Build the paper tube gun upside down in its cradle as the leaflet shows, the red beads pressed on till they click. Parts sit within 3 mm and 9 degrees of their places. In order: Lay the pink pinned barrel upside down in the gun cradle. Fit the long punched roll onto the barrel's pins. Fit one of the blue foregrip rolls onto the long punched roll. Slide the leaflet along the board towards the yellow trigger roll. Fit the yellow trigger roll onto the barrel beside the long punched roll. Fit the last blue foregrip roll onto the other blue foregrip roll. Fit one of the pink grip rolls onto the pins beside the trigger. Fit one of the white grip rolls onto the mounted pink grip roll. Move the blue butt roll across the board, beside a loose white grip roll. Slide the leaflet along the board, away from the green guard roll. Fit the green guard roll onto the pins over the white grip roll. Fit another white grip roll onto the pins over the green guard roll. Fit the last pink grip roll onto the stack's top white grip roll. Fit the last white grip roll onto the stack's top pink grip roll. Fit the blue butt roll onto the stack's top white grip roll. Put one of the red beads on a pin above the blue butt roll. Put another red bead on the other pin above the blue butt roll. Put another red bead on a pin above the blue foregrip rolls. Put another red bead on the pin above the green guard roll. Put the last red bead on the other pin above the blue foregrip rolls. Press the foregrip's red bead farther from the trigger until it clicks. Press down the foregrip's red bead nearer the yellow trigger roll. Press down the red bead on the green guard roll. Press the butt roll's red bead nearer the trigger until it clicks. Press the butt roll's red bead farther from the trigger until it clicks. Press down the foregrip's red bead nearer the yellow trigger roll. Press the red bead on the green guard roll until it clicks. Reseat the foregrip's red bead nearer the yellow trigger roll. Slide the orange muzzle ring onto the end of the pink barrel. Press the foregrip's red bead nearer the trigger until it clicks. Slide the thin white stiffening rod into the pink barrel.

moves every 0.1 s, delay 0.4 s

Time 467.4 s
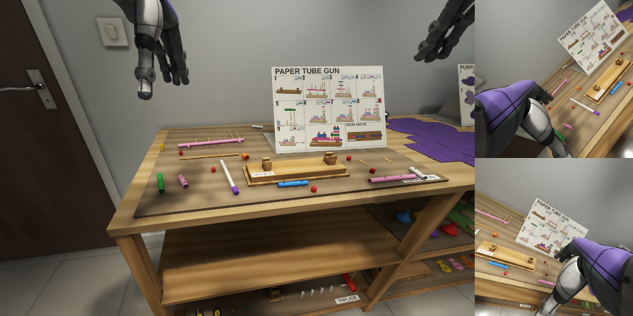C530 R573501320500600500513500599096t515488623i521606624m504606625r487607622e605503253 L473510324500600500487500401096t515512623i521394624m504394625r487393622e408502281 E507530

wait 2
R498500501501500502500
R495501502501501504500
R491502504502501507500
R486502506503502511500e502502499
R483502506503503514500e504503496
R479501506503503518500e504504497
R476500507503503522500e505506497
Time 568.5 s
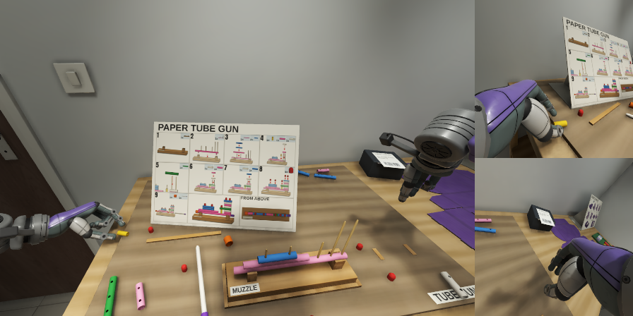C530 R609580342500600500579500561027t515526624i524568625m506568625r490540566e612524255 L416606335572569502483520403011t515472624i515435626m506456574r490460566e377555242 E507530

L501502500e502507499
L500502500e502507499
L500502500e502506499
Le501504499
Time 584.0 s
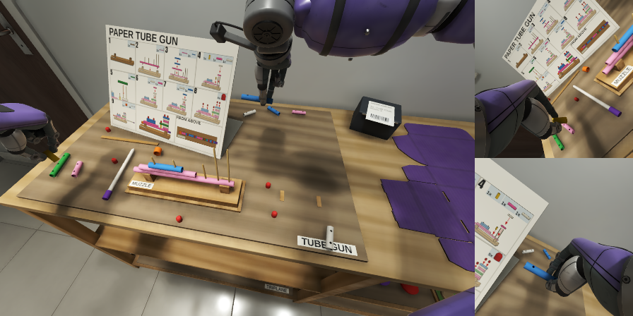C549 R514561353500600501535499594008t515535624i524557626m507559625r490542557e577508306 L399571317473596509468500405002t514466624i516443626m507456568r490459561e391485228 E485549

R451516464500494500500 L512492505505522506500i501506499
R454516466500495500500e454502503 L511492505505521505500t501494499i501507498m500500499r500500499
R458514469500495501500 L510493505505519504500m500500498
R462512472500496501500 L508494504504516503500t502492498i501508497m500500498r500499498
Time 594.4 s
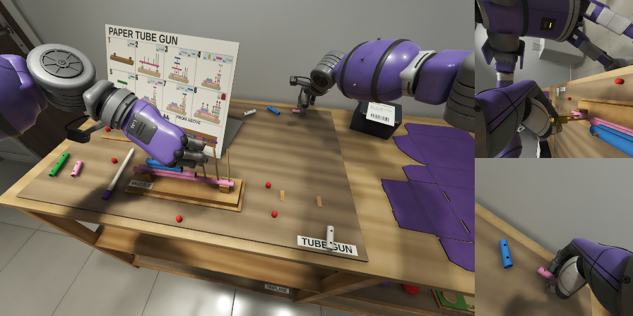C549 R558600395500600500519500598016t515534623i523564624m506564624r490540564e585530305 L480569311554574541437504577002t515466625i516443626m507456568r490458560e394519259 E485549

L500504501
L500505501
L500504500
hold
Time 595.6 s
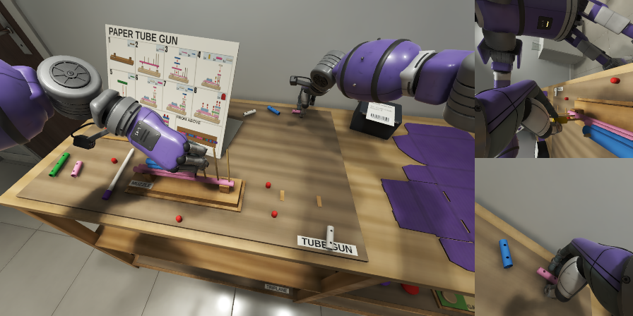C549 R558600395500600500519500598027t515526624i524568625m506568625r490540566e585530305 L480573311554574541437504577002t515466625i516443626m507456568r490458561e394521259 E485549

L500508500
L500503500
hold
hold
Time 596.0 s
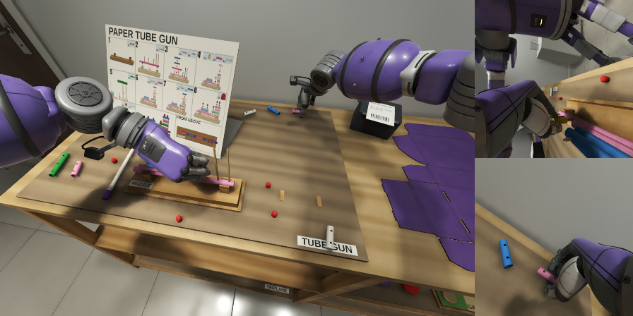C549 R558600395500600500519500598027t515526624i524568625m506568625r490540566e585530305 L480580311554574541437504577002t515466625i516443626m507456568r490458561e394525260 E485549

Rt500504500i500496500m500496500 Lt500497499i501503499
R500501500 Lt501500500i500501500
Rt500504500i500495500m500495500 Lt500501500i500499500
Rt500503500i500495500m500496500 Lt500502500i499498500
Rt500503500i500495500m500495500 Lt500502500i500497500
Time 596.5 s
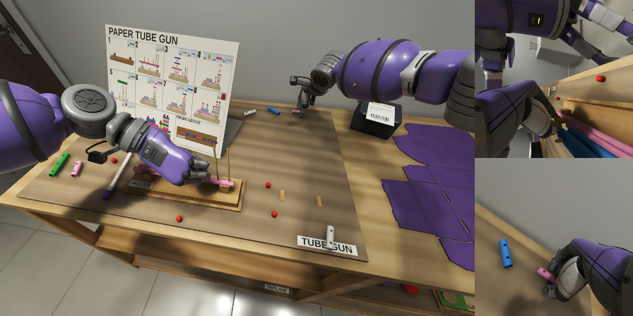C549 R558600395500600500519500598027t515526624i524568625m506568625r490540566e585530305 L480582311554574541437504577002t515466625i516443626m507456568r490458561e394526260 E485549

Rt500504500i500495500m500495500 Lt500503500i500497500
Rt500504500i500495500m500495500 Lt500504500i499493500m500500502r500501502
R499500500t500504500i500495500m500495500 L499499499t500503500m500501504r500501504
R496490495t500501500i500498500m500499500e504490497 L493490496499497501500t500501500r500501504
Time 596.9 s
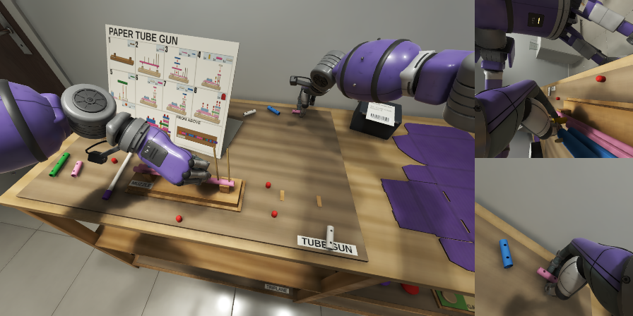C549 R558600395500600500519500598017t515529624i524561625m506562625r490540566e585530305 L480582311554574541437504577005t515468625i516441626m507456568r490458561e394526260 E485549

R491478489t500506499i499498499m500498499r500500499 L485479492498493502500i500499500m499501503
R482470477500500500500t501511497i498496498m499496498r500500497 L478470490497487504500m499500502r500500502
R474472465t501514496i498494498m499495497 L474466489495481505500m500500502
R468473458i499494498m499494497r500500497 L474463491493476506500
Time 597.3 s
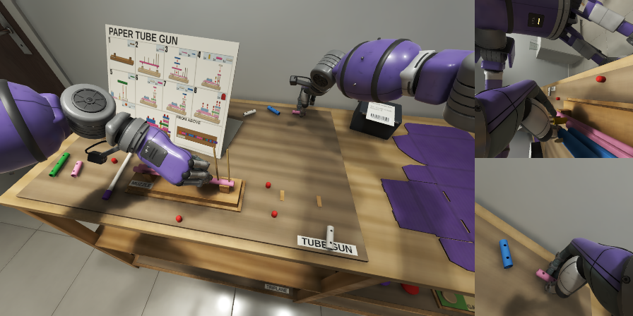C549 R558600395500600500519500598011t515531625i524557626m507557626r490540566e585530305 L480582311554574541436504577012t515472625i515435626m507456571r490460564e394526260 E485549

R465474454t501513496i499492497m500493497r500500497 L473462492491474506500
R464475453r500500497 L474463493491474505500
R463475453r500500497 L473463494490473505500
R462474452499499500500e496480499 L472465494490473504500
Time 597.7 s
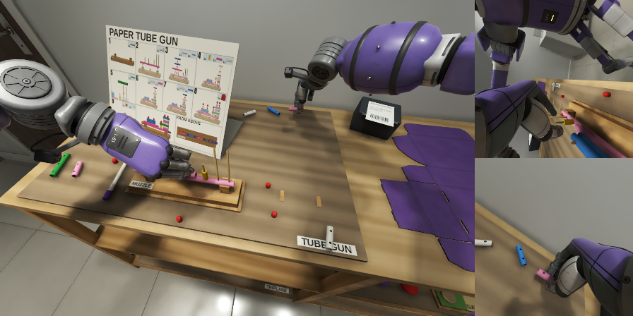C549 R550589384500600500519500598009t515533624i523557626m506557625r490540563e590524302 L470570307539579547421503561012t515472625i515435626m506457574r490460566e388518250 E485549

R463475453i499494498r500501497 L472469494490473503500
R463474452 L472475494489473502500
R463474453 L472483494489473501500
R462474452r500501499e479480508 L472491495489473500500
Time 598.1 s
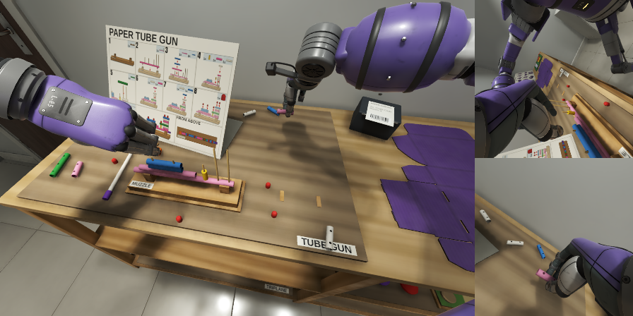C549 R533577363500600501518499598008t515533624i524556625m506556625r490540559e593517299 L457553304513588546403502523012t515472625i515434626m507457574r490460566e384503232 E485549

R462474452e474477509 L471498495489473499500
R463475453e470477509 L471505495490474498500
R463474452e465475508 L470509495490473497500
R465477455e464477507 L471514494491473496500
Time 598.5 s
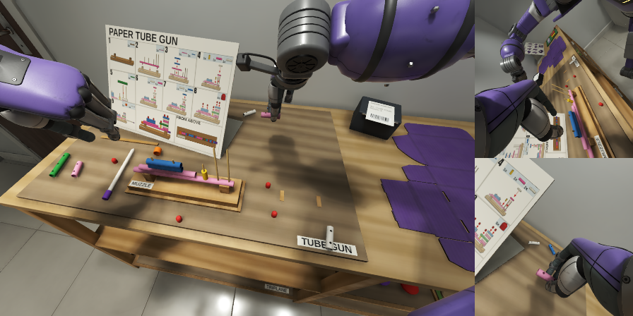C549 R520568345500600501518499598008t515533624i524556625m506556625r490541557e590511300 L446546301497594535401502488012t515472625i515434626m507457574r490460566e383499224 E485549

R466478457e462476505 L470515495491473495500
R470485462499499500500e463480503 L472516495492475495500
R475492467 L473515495493476495500
R484505479 L477513495494479495500
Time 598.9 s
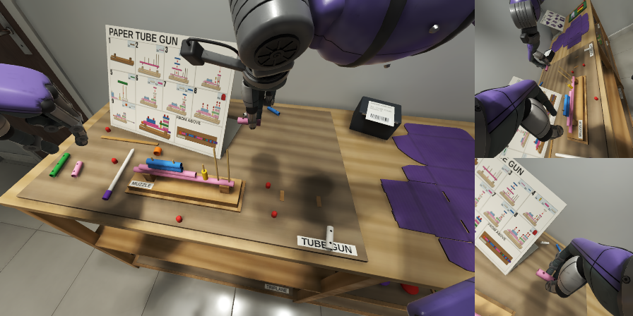C549 R506557326500600501518499598008t515533624i524556625m506556625r490542556e578502303 L433548298491598519412501452012t515472625i515434626m507457574r490460566e382500216 E485549

R492514490 L480511496495483495500
R498513497 L484509498496486496500
L487507498498489497500
L493503498499493499500
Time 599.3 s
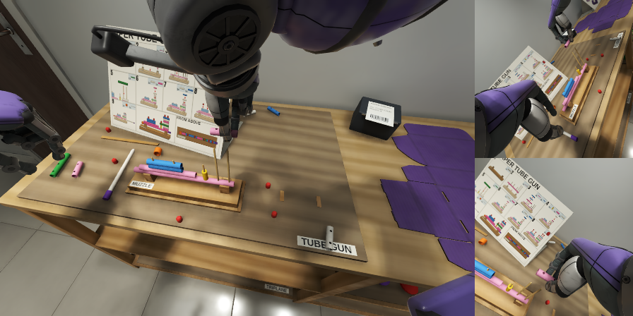C549 R494552311500600501517499599008t515533624i524556625m506556625r490542556e564494305 L422555296495600505434500425012t515472625i515434626m507457574r490460566e380506209 E485549

L498501499
hold
hold
R500501501
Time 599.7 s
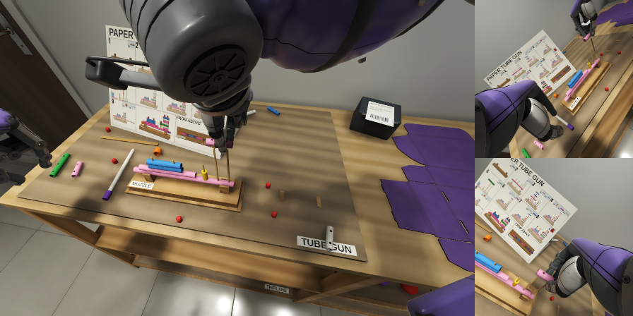C549 R493556310500600500517500599008t515533624i524556625m506556625r490542556e560495306 L416558294500600500450500414012t515472625i515434626m507457574r490460566e379511205 E485549

R500503503500499499500
R500504503500498499500
R500504502
R500504500
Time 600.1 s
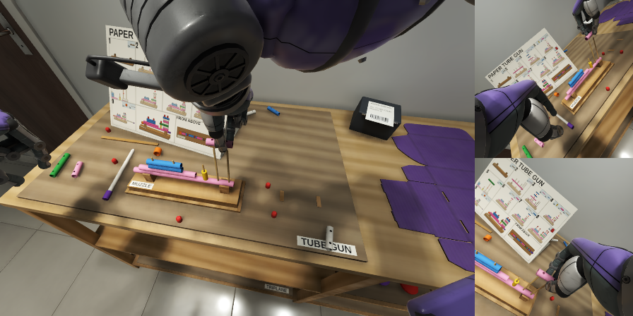C549 R493556310500600500517500599008t515533624i524556625m506556625r490542556e560495306 L416559294500600500451500413012t515472625i515434626m507457574r490460566e378512204 E485549

R500504500
R500504500
R500503500
R500503500
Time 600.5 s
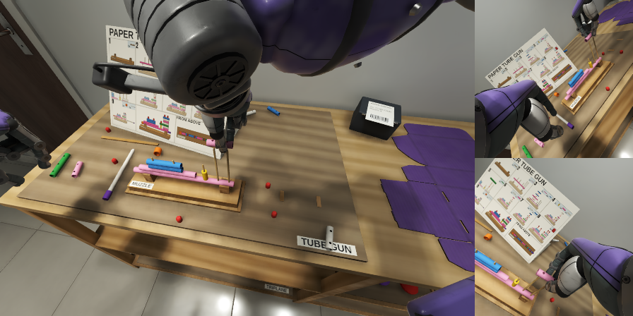C549 R493558311501600500515500599008t515533624i524556625m506556625r490542556e560496307 L416559294500600500450500413012t515472625i515434626m507457574r490460566e378512204 E485549

R500503500
R500504500
R500505500
R500504500t502513496r500501499
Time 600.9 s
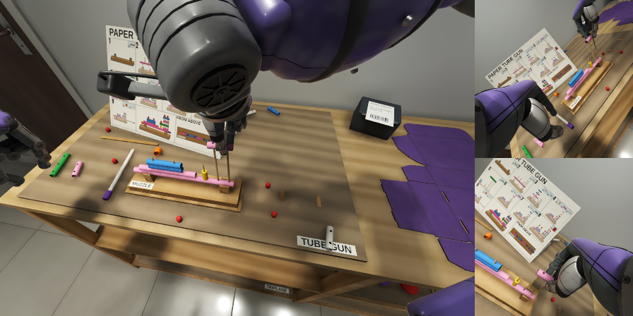C549 R493559311501600500515500599008t515533624i524556625m506556625r490542556e560497307 L416559294500600500450500413012t515472625i515434626m507457574r490460566e378512204 E485549

hold
R500501500
hold
hold
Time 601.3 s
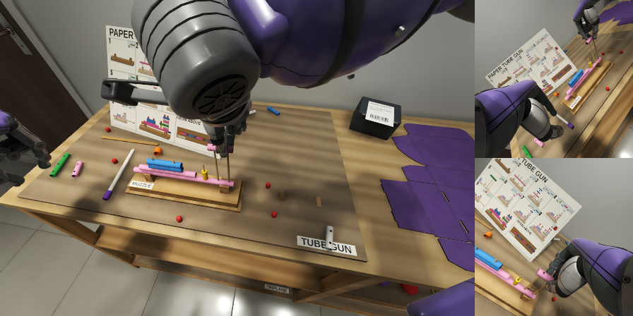C549 R493561311501600500515500599008t515533624i524556625m506556625r490542556e560498308 L416559294500600500450500413012t515472625i515434626m507457574r490460566e378512204 E485549

R500510500
R500521499
R500529499e493511505
R500531500e494514506
R500531500e493516506
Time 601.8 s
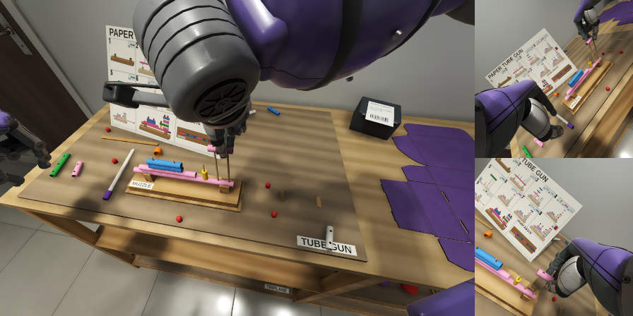C549 R493562311501600500515500599008t515533624i524556625m506556625r490543555e559498308 L416559294500600500450500413012t515472625i515434626m507457574r490460566e378512204 E485549

R500528499
R500524499
R500518500
R500510500
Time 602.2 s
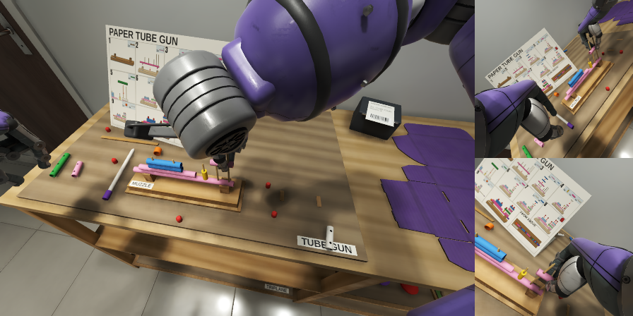C549 R493575311501600500515500599008t515533624i524556625m506556625r490543555e556505311 L416558294500600500450500413012t515472625i515434626m507457574r490460566e378512204 E485549

hold
hold
R500500500
Rt501510497i499495498m499495498
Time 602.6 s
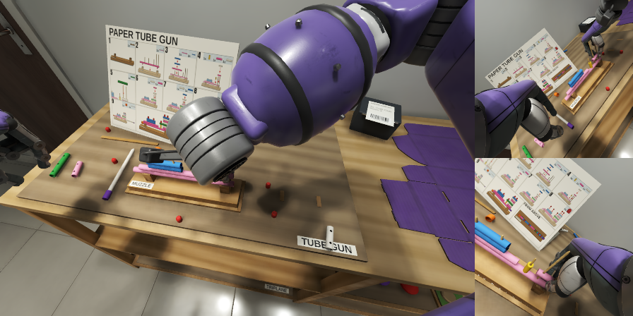C549 R493582311501600500515500599008t515533624i524556625m506556625r490543555e555509312 L416558294500600500450500413012t515472625i515434626m507457574r490460566e378512204 E485549

Rt500503499i500498499m500498499
Rt500499500i500501500m500501500
Rt500499500
Rt500499500i500502500m500502500
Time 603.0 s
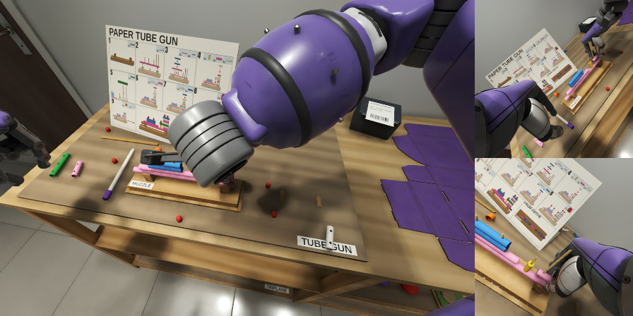C549 R493583310501600500515500599008t515533624i524556625m506556625r490543555e555510312 L416558294500600500450500413012t515472625i515434626m507457574r490460566e378512204 E485549

Rt500498500i500503500m500502500
Rt500495500i500507500m500507500r500499502
Rt500494500i500509500m500509500r500499505
Rt500497500r500499505
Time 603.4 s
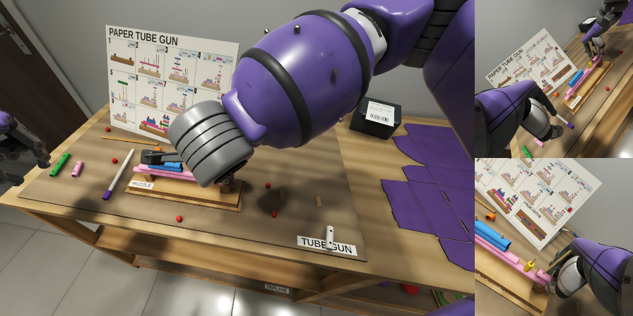C549 R493583310501600500515500599012t515531625i524558625m506558625r490543555e555510312 L416558294500600500450500413012t515472625i515434626m507457574r490460566e378512204 E485549

Ri499503500r500499505
Rr500499505
Rr500499504
R500498500r500499503
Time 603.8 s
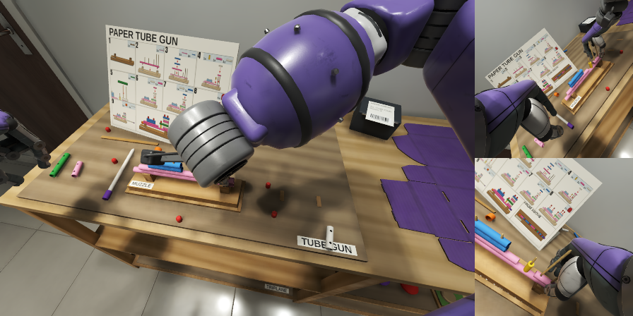C549 R493583310501600500515500599026t515525625i524566625m506566625r490542559e555510312 L416558294500600500450500413012t515472625i515434626m507457574r490460566e378512204 E485549

R500486500
R502472501499499500500
R512460502499496500500e525475488
R525458503500493500500 L500500500
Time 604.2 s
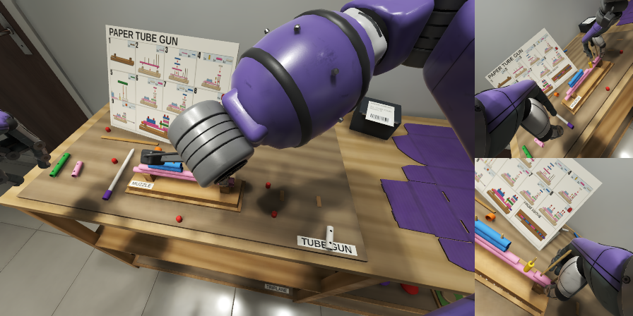C549 R493583310501600500515500599027t515525625i523567625m506568625r490541565e555510312 L416558294500600500450500413012t515472625i515434626m507457574r490460566e378512204 E485549

R542465505500488500500
R554478509500483500500
R552489521500478500500
R539495534500475500500
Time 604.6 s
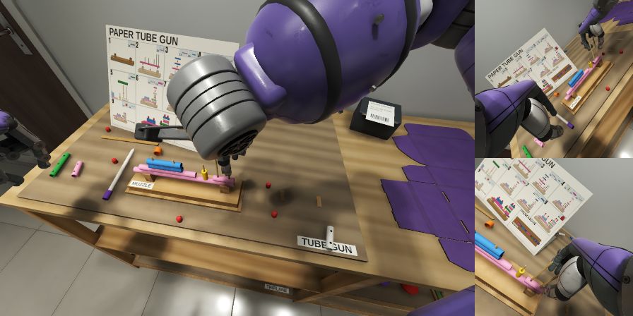C549 R496570311501600499512500599027t515525625i523567625m506568625r490540566e560504310 L416558294500600500450500413012t515472625i515434626m507457574r490460566e379512204 E485549

R512502547500477500500e530519481
R488508555500480500500e497508504
R475511558500484500500e480502518
R477513559500486500500e475504521
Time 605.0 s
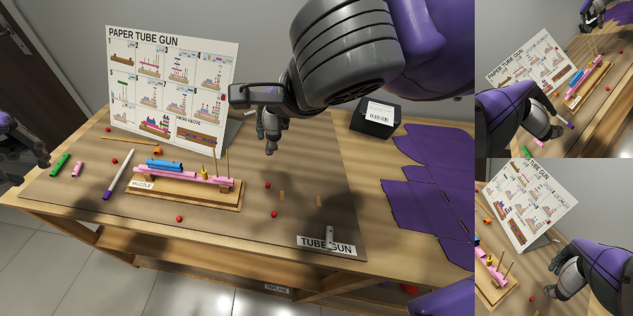C549 R516562317500600500486500599027t515525625i523567625m506568625r490540566e591506297 L416558294500600500450500413012t515472625i515434626m507457574r490460566e378512204 E485549

R488516559501490500500e479509518
R500520561501493500500e483513515
R510523559e486513512
R517525557e486512511
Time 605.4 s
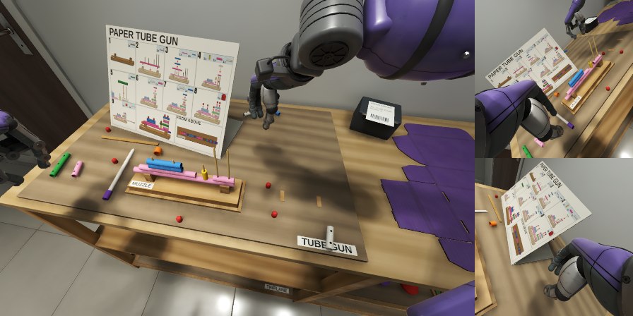C549 R512565339501600499460501592027t515525625i523567625m506568625r490540566e596511295 L416558294500600500450500413012t515472625i515434626m507457574r490460566e379512204 E485549

R521526557
R519525556
R513525554
R503526550
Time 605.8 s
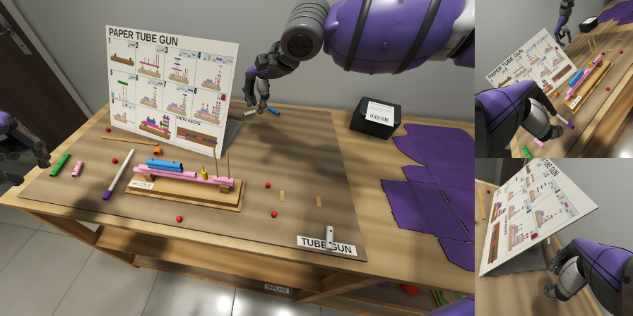C549 R513573364501600499452501588027t515525625i523567625m506568625r490540566e588515302 L416558294499600500450500413012t515472625i515434626m507457574r490460566e378512204 E485549

R487523537501499500500
R475520523
R476519511
R485520505
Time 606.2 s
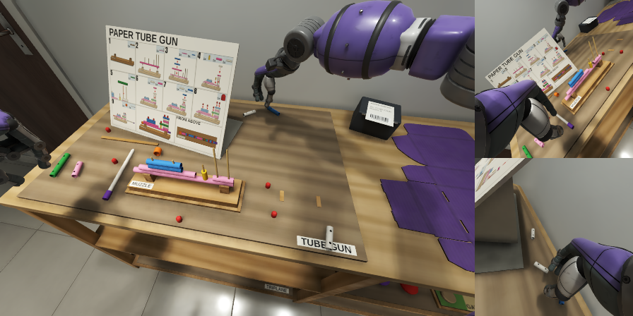C549 R520583386501600499452501588027t515525625i523567625m506568625r490540566e580522307 L416559294499600500450500413012t515472625i515434626m507457574r490460566e378512204 E485549

R495514502
hold
hold
R499500499
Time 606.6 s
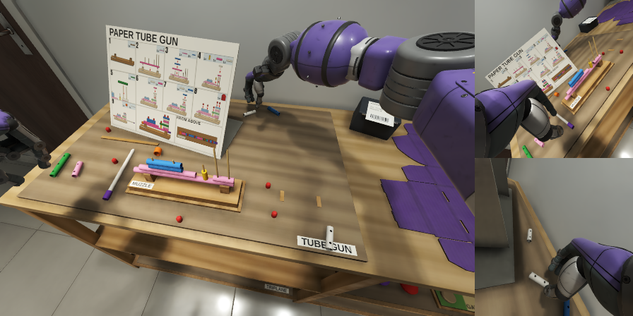C549 R513592395501600500452501587027t515525625i523567625m506568625r490540566e565530313 L416559294500600500450500413012t515472625i515434626m507457574r490460566e379512204 E485549

hold
R499502500
R499504499500501501500
R498505499
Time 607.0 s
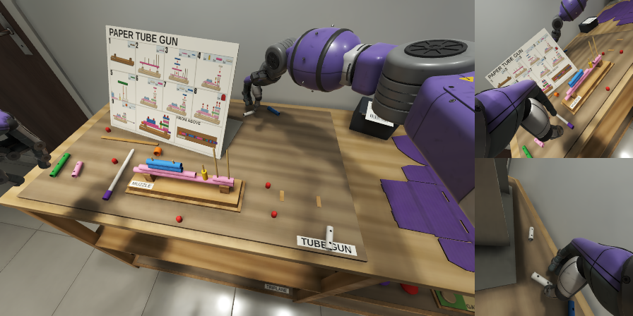C549 R512594396501600500452500588027t515525625i523567625m506568625r490540566e563532313 L416559294500600500450500413012t515472625i515434626m507457574r490460566e378512204 E485549

R499505499e498499502
R499505500
R500505500
R500506500
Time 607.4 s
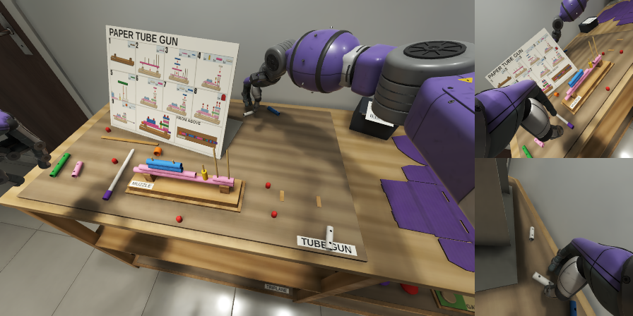C549 R512595395500600500452500588027t515525625i523567625m506568625r490540566e563532313 L416559294500600500450500413012t515472625i515434626m507457574r490460566e378512204 E485549

R500506500
R500505500
R500505500
R500505500
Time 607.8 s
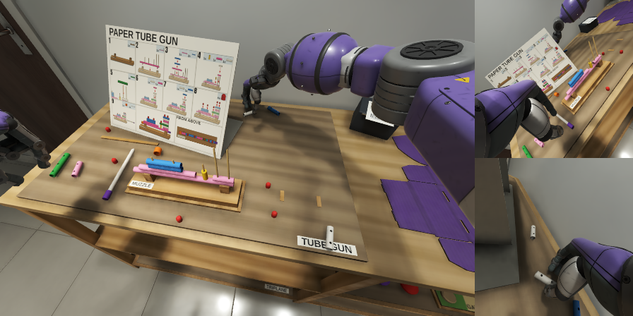C549 R512597395500600500452500588027t515525625i523567625m506568625r490540566e563532313 L416558294500600500450500413012t515472625i515434626m507457574r490460566e379512204 E485549

R500505500
R500504500
hold
hold
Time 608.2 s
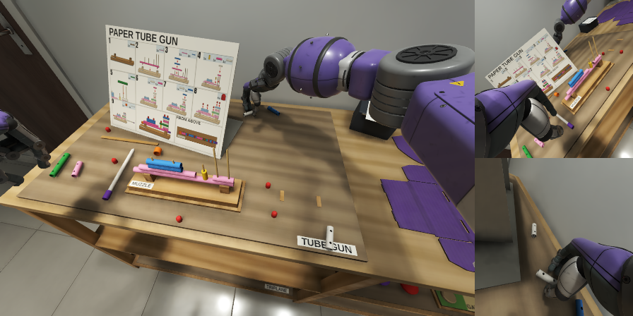C549 R512599395500600500452500588027t515525625i523567625m506568625r490540566e562533313 L416558294500600500450500413012t515472625i515434626m507457574r490460566e378512204 E485549

Rt500503500i500497500m500497500
Rt500506500i500495500m500495500
Ri500495500m500495500
Rt500505500i500495500m500495500
Rt500505500i500495500m500495500
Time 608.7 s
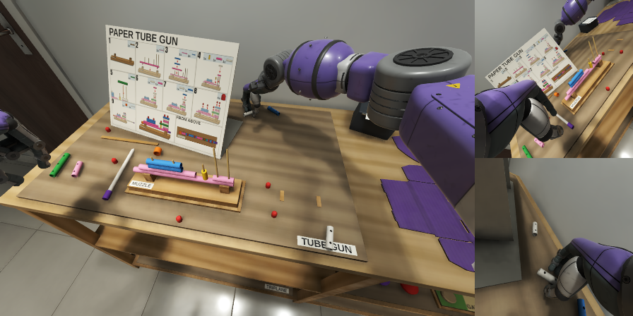C549 R512600395500600500452500588027t515525625i523567625m506568625r490540566e562534313 L416558294500600500450500413012t515472625i515434626m507457574r490460566e378512204 E485549

Rt500505500i500495500m500495500
Rt500506500i500495500m500494500
Rt500504499i500499499m500499499
Rt501509497i499497499m500497498r500500499
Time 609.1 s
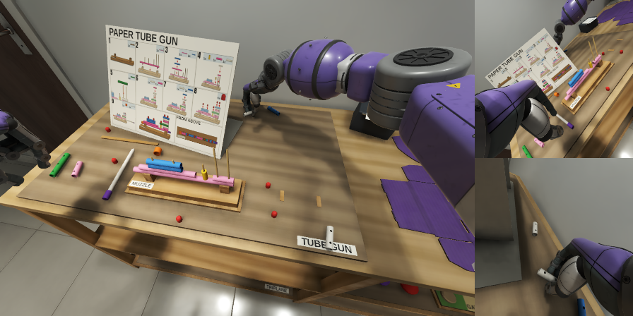C549 R512600395500600500452500588015t515531625i523561625m506561626r490540566e562534313 L416558294500600500450500413012t515472625i515434626m507457574r490460566e378512204 E485549

Rt501514495i499495498m499495497r500500497
Rt501514495i499494498m499494497
Ri499492497m499493497r500500497
Rr500500497
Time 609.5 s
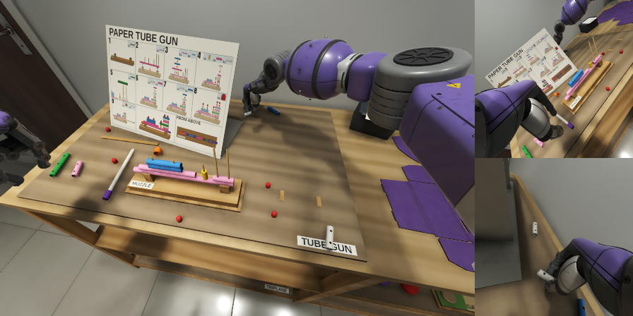C549 R512600395500600500452500588011t515533625i524558626m507559626r490540566e562534313 L416558294500600500450500413012t515472625i515434626m507457574r490460566e378512204 E485549

Rm500493497r500500497
Rt501513496r500500497
hold
R500498499r500501497
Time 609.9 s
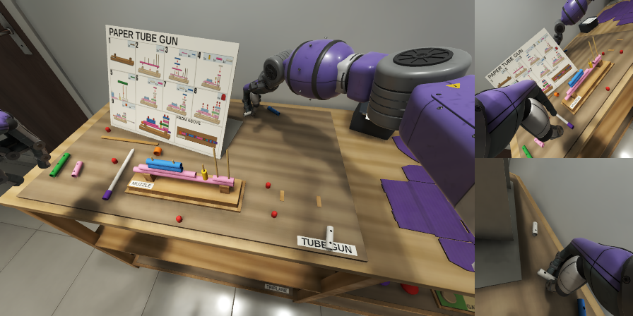C549 R512600395500600500452500588008t515535624i524558625m506558625r490540562e562534313 L416558294500600500450500413012t515472625i515434626m507457574r490460566e378512204 E485549

R501489493
R504478486
R510469476r500501499
R515467467499501500500e541470486
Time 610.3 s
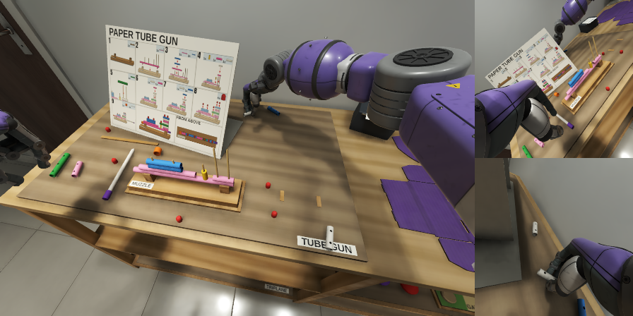C549 R512600395500600500452500588008t515535624i524558625m506558625r490540559e562534313 L416558294500600500450500413012t515472625i515434626m507457574r490460566e378512204 E485549

R511465459499504500500e540469483
R503463454499507500500
R493464452499510500500
R487465451499512500500
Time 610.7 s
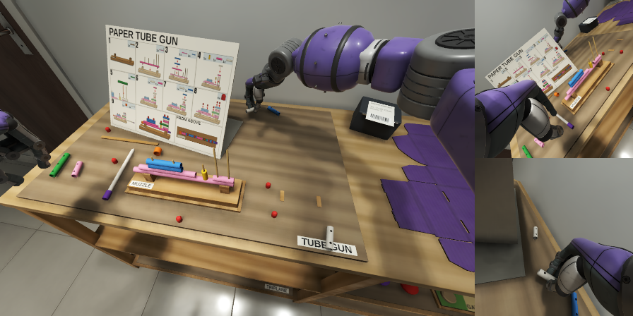C549 R514591388500600501452499588008t515535624i524558625m506558625r490542556e570528311 L416558294500600500450500413012t515472625i515434626m507457574r490460566e379512204 E485549

R483464451499513500500
R481465450499513500500e498475495
R481469449499514499500
R480473447499515499500
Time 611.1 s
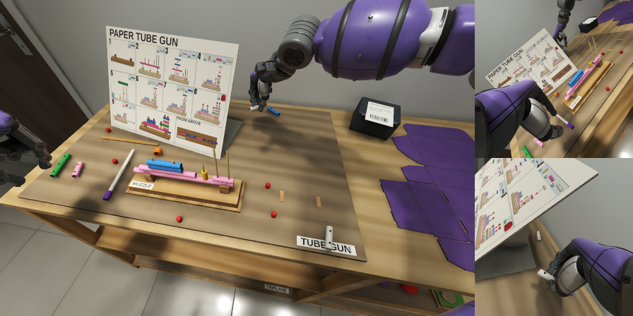C549 R514577370500600500462500593008t515535624i524557625m506558625r490542556e584518305 L416559294500600500450500413012t515472625i515434626m507457574r490460566e378512205 E485549

R480479446499515500500
R479485445499515500500e475477504
R480491446499514499500
R481494449499513499500
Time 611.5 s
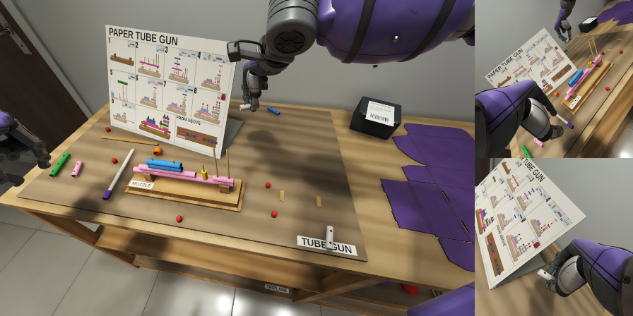C549 R507563349500600500481500598008t515535624i524557625m506558625r490542556e585508302 L416558294500600500450500413012t515472625i515434626m507457574r490460566e378512205 E485549

R483496455499512499500
R486496463499511499500
R488497469499508500500e472486501
R491498476499506500500
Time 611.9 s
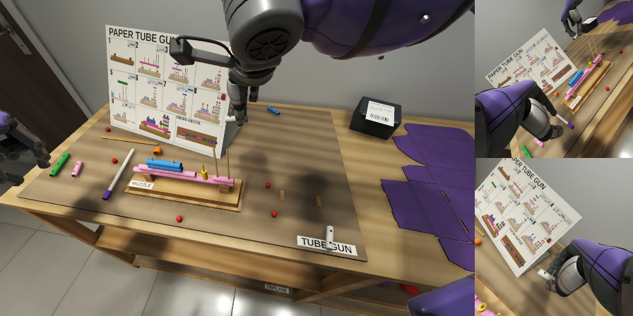C549 R499558327500600500501500600008t515535624i524557625m506558625r490542556e576499303 L416558294500600500450500413012t515472625i515434626m507457574r490460566e378512204 E485549

R495499487
R498500496
R500500500
hold
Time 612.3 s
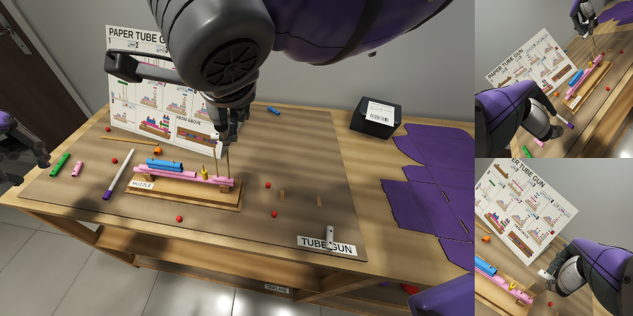C549 R494556312500600500515500599008t515535624i524557625m506558625r490542556e564494305 L416558294500600500450500413012t515472625i515434626m507457574r490460566e379512204 E485549

hold
R499502500499501499500
R498503501
R498504501
R499504500
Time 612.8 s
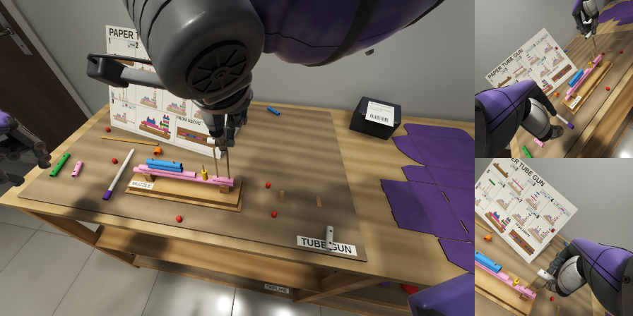C549 R493556310500600499517501599008t515535624i524557625m506558625r490542556e560492305 L416559294500600500450500413012t515472625i515434626m507457574r490460566e378512204 E485549

R500504500
R500503500
R500503500
R500504500
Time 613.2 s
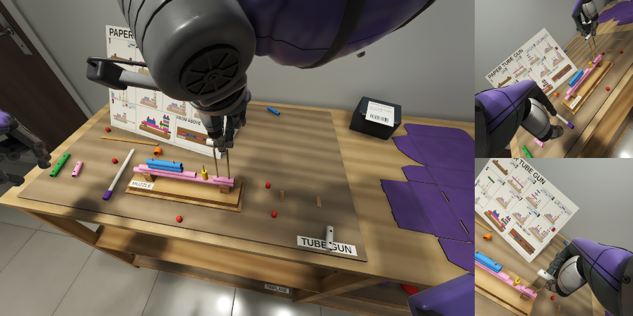C549 R493557310501600499518501598008t515535624i524557625m506558625r490542556e559493305 L416559294500600500450500413012t515472625i515434626m507457574r490460566e379512204 E485549

R500504500
R500503500
R500504500
R500505500
